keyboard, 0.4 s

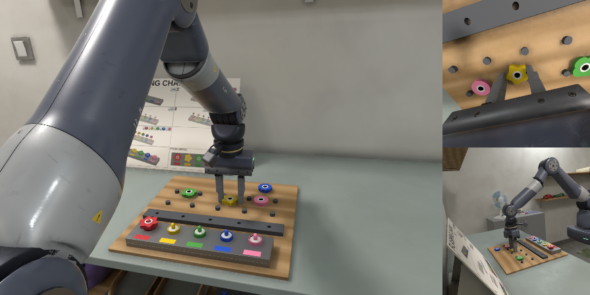R 5 393 677, 0 100 1, -97 0 23, 39. Base. Camera 417, -2 36 93, 100 5 0

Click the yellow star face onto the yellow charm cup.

> a4 r34 s5 x38
